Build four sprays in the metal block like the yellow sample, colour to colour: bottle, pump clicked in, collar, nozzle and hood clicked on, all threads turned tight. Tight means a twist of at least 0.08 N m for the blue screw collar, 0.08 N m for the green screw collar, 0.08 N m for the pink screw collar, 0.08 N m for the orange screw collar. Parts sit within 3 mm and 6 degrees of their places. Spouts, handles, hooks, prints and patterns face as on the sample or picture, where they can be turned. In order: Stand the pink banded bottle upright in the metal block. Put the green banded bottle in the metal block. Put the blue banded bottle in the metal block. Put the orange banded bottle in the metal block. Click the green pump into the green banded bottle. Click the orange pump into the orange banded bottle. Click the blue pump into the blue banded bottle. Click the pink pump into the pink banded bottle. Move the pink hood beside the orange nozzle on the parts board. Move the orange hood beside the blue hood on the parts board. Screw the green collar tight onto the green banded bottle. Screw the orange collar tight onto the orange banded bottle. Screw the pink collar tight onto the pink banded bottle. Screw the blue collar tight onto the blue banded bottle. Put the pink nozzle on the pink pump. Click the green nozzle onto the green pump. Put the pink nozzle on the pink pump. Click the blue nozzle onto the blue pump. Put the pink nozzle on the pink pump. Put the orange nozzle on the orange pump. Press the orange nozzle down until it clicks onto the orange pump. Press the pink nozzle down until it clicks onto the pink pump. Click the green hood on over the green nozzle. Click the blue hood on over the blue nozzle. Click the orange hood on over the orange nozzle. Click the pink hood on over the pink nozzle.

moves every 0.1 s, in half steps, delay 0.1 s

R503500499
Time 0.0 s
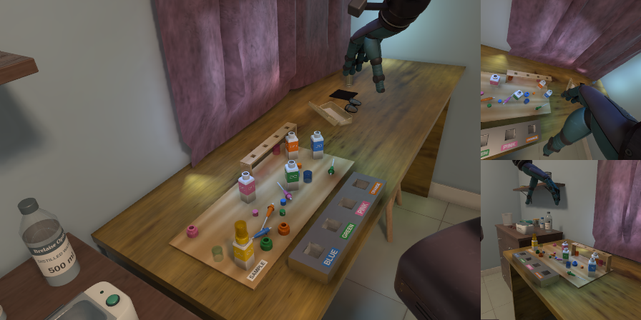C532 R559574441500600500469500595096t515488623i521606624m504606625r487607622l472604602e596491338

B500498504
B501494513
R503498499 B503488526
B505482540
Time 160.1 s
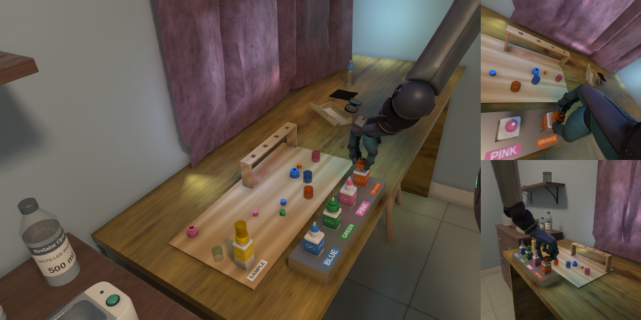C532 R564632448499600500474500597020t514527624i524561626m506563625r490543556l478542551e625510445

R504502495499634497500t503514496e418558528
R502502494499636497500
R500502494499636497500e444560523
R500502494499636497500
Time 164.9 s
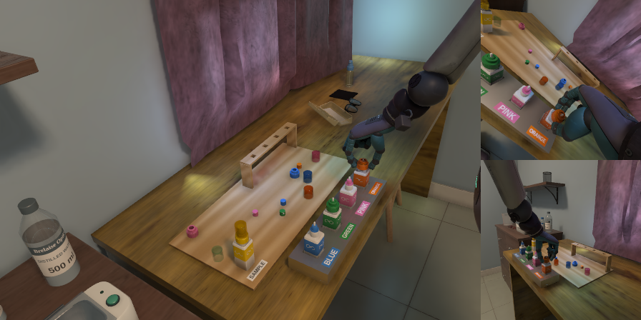C532 R565633447501600500412500548025t515527624i523566626m506567626r490541566l479539560e639507440

Rt500502500i500494500m500495500
Rt500503499i500498499m500499499
Rt501510497i499496498m500497498r500500498l500500499
Rt501516496i499495498m500495498r500500497l501500497
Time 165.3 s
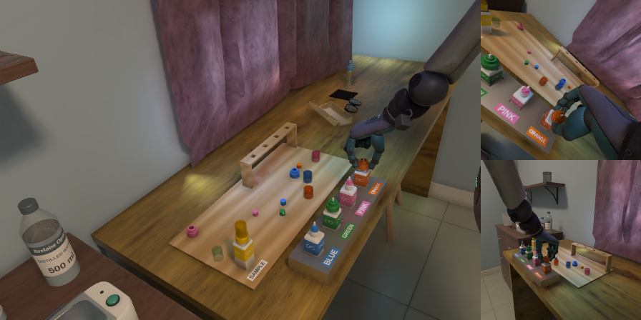C532 R565632448500600500413500549022t515527625i524563626m506564626r490541566l479539560e639507440

R501500498502504501500t501516496i499493498m500494498
R501500498502512501500i499492498m500493497r500500497e497502503
R499498497500534500500i499491497r500500497l501501497e480502507
R498498499500566500500
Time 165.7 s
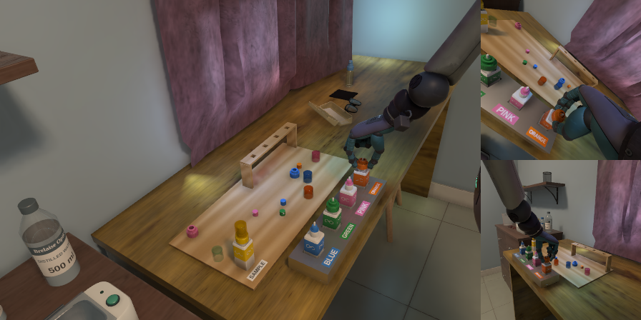C532 R565633448499600500415499553020t515529624i524564626m506564625r490541563l479539557e639508440

R498500499500598500500t502514496r500500497e430512526
R501500498500620500500r500500497l500500498
R501500496501632498500e398538539
R503500497501636498500
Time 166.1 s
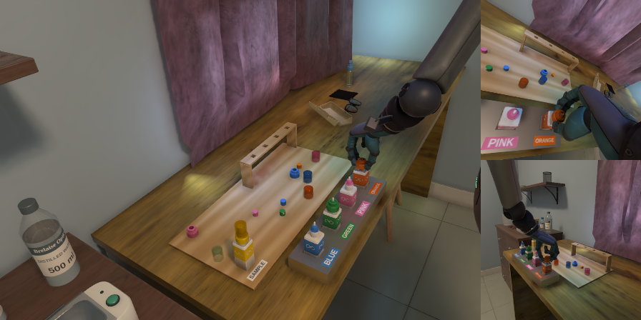C532 R564632448499600500457500590020t514529624i524563625m506564625r490541559l479540554e630509444

R503500497501638498500t504515496i498493498r500501498l500501498e402556535
R503500497501638498500
R501500496499638497500e430558524
R500500496499638497500i499492498r499501499l500501499
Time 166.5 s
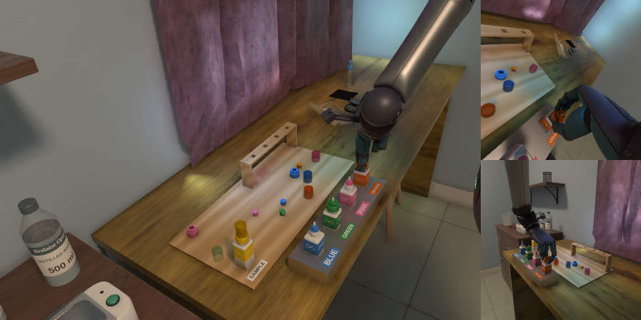C532 R565633448499600500535500593020t515529624i524563625m506564625r490541557l479541551e614518450

R500500496499638497500e465558518
R500500496501638498500
R501500498500638500500r500501499
R499498497500638500500e511548515
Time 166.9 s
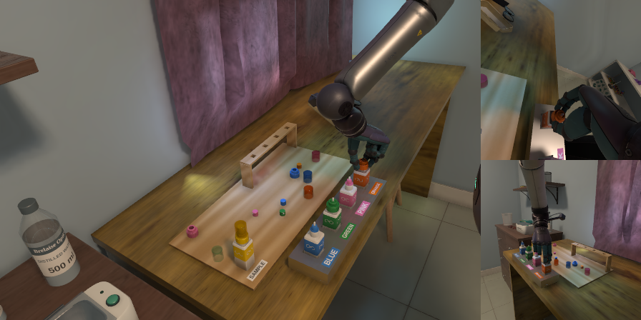C532 R565633448500600500592500538020t515529624i524563626m506564625r490542557l478541551e607527453

R501500498500638500500
R501500498498638499500
R500500500500638500500
R500500500499636502500e571528506
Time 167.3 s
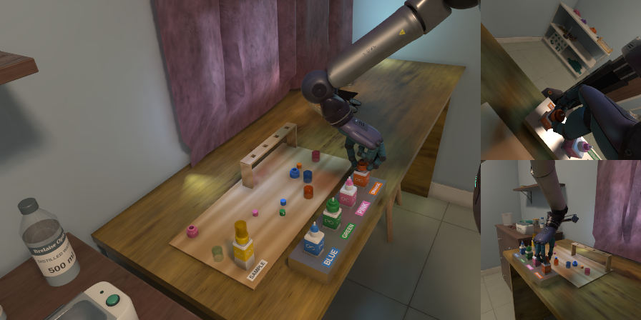C532 R565633447501600500591500459020t515529624i524563626m506564625r490543556l478541551e610534456

R500498500499636502500
R501500498499636502500
R500500500500632500500
R501500498500624500500e604504483
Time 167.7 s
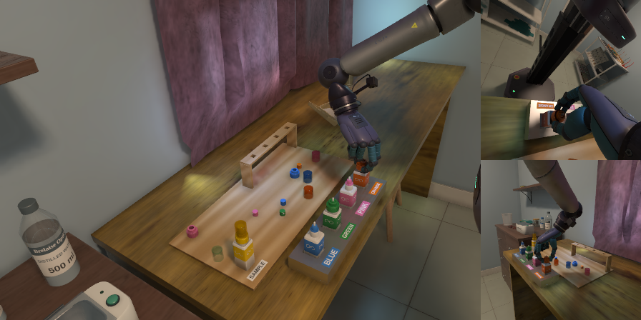C532 R565633447500600500533500406020t516529624i524563626m506564625r490543556l478541551e624537456

R500498500500602500500
R501498498499572502500
Rt501508498i499496499m500497499
R501498498499504502500t500501500i500499500m500499500
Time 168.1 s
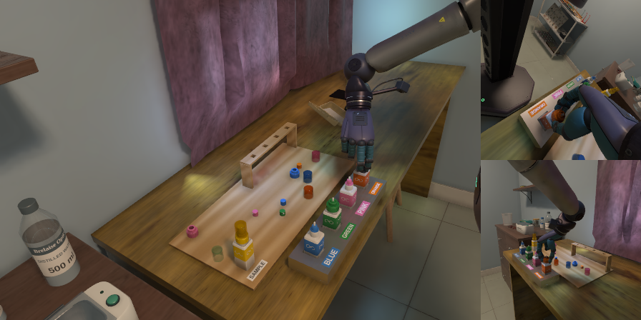C532 R565633448500600500477500403020t516529624i524563626m506564625r490543556l478541551e638537453

R501498498500470500500t500498500i500502500m500502500
R501500498502434501500t500496500i500504500m500504500
R501500498502402501500t500493500i500509500m500508500r500499502l500499501
R501500498500380500500t500493500r500497503l500498505
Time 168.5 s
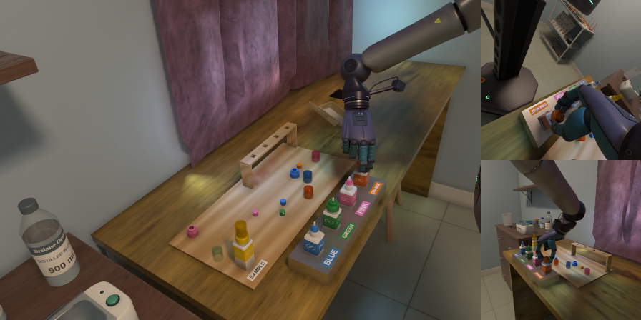C532 R565633448500600500497500400026t516526625i524566626m506567625r490543556l478541551e636538454

R501498498500368500500t500497500m500504500r500498506l500499504
R501498498501364498500i499501500r500499504l501498504
R501498498501362498500r500500503l501499504
R501498498501362498500r500500502l501499504e424480496
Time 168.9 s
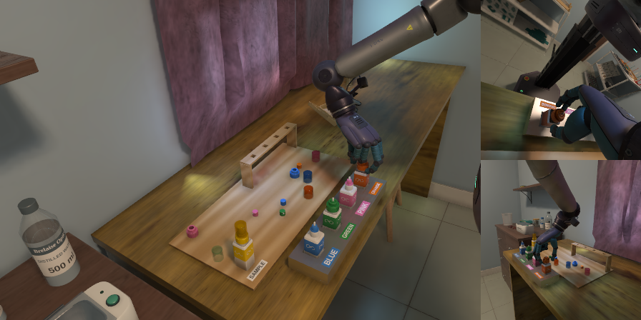C532 R565633448499600500567500426036t515521625i524573626m507572625r490540561l478539555e620537456

R501498498501362498500r500500502l500501503
R501498498501362498500r500500502l500500502
R501498498503364499500r500500502e468466489
R501498498500364500500r500500502
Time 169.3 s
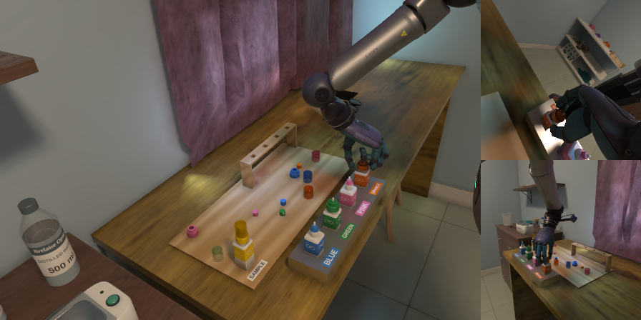C532 R565633448500600500600500498036t515521625i523572626m507572625r490540564l478539559e609533455

R503498499500364500500r500500502
R503498499500364500500
R501498496502364501500e526448482
R501498496502364501500
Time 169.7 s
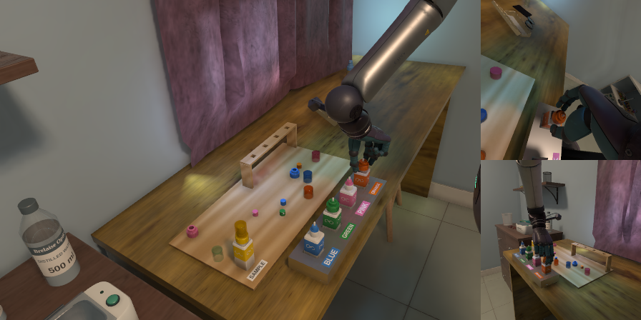C532 R565633448500600500570500571036t515521625i523572626m507572625r490540566l478539560e608525453

R501498496502364501500e562448479
R501498498500362500500
R501498498500362500500e593448470
R501498498500364500500
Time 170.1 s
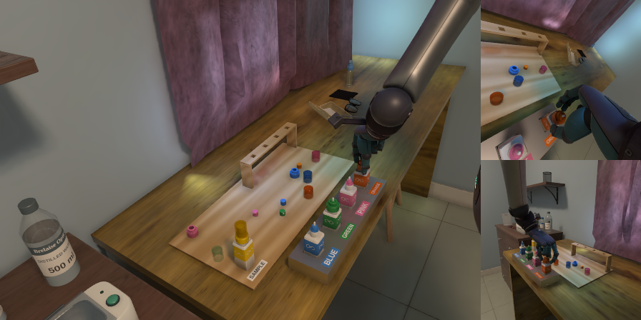C532 R564633448500600500496500600036t515521625i523572626m507572625r490540566l478539560e616516449

R503498499501368503500e607464463
R503498499501376503500
R507498498499398502500
R506498500500430500500
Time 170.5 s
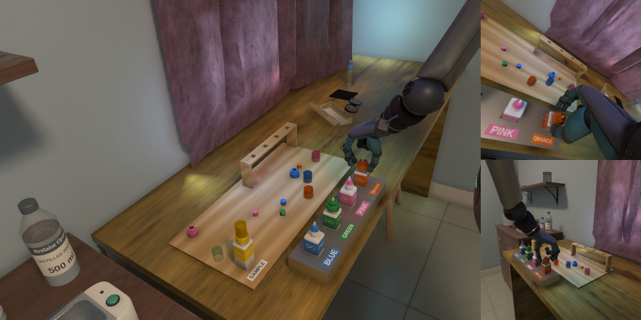C532 R564633447500600500428500569036t515521625i523572626m507572625r490540566l478539560e632509443

R506500502500462500500t500506500i500493500m500495500
hold
Ri500493500m500495500
Rt499505500i500493499m500495500
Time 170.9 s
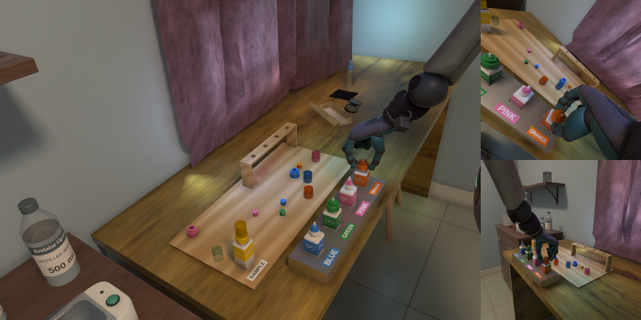C532 R565633447500600500413500550026t516526625i523566626m507568625r490540566l478539560e639508441

Rt499505500i500493499m500495500
Rt499500500i500498500m500495500
Rt500503499i500498499m500499499
Rt501509498i499496499m500498499r500500499l501501499
